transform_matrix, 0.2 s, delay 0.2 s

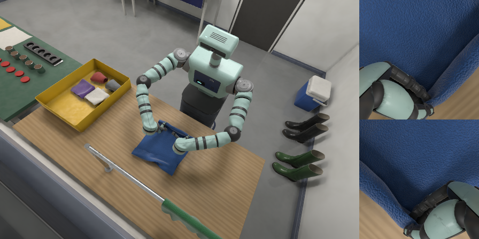R 457 -99 846, -95 1 -31, 31 0 -95, 6, tips 13 28 105, 18 45 105, 3 48 105. L 452 81 845, -95 1 -31, -31 0 95, 4, tips 13 -30 105, 18 -45 106, 3 -47 105. Base. Camera 928 199 1832, -49 -20 -85, -53 84 10
right matrix: 0.014 0.311 -0.950 0.457 1.000 -0.003 0.013 -0.099 0.001 -0.950 -0.311 0.846; gripper: 0.006; thumb: 0.013 0.028 0.105; index: 0.018 0.045 0.105; middle: 0.003 0.048 0.105
left matrix: -0.006 -0.309 -0.951 0.452 -1.000 0.003 0.006 0.081 0.001 0.951 -0.309 0.845; gripper: 0.004; thumb: 0.013 -0.030 0.105; index: 0.018 -0.045 0.106; middle: 0.003 -0.047 0.105
base: 0.000 0.000 0.000

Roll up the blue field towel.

right matrix: 0.014 0.302 -0.953 0.469 1.000 -0.005 0.013 -0.099 -0.001 -0.953 -0.302 0.843; gripper: 0.003; thumb: 0.013 0.032 0.105; index: 0.018 0.047 0.105; middle: 0.003 0.047 0.105
left matrix: -0.015 -0.308 -0.951 0.464 -1.000 0.006 0.014 0.081 0.001 0.951 -0.308 0.842; gripper: 0.003; thumb: 0.013 -0.032 0.104; index: 0.018 -0.047 0.105
